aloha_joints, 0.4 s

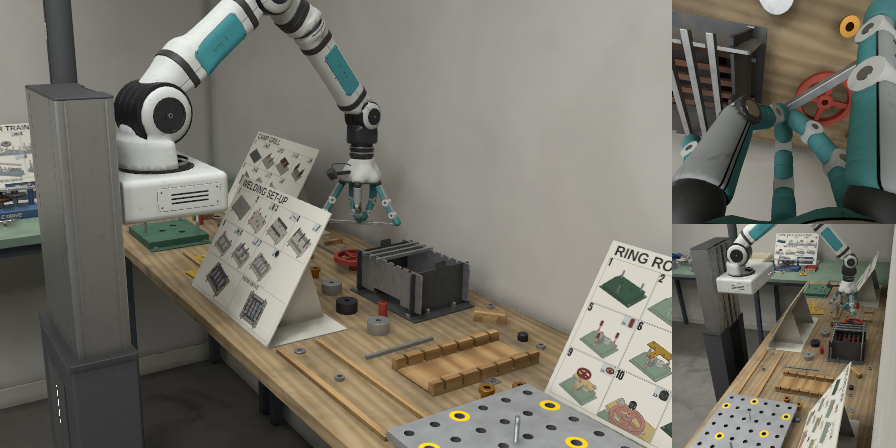R joints -12 43 96 -2 43 -34, 602 105 167, -4 -4 -100, 67 74 -6, 0, tips 0 -5 144, 95 -31 143, 6 7 145, -6 7 145, -97 -31 142. Torso joints 865. Base. Camera -382 -1400 654, 50 82 -27, 86 -52 1
[-0.203, 0.756, 1.679, -0.042, 0.755, -0.594, 0.00, 0.000, -0.005, 0.144, 0.095, -0.031, 0.143, 0.006, 0.007, 0.145, -0.006, 0.007, 0.145, -0.097, -0.031, 0.142, 0.865, 0.000, 0.000, 0.000]

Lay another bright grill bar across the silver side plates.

[-0.102, 0.766, 1.658, -0.089, 0.760, -0.963, 0.04, 0.000, 0.013, 0.130, 0.100, -0.032, 0.140, -0.006, -0.008, 0.132, 0.006, -0.008, 0.132, -0.100, -0.032, 0.140, 0.865, 0.000, 0.000, 0.000]
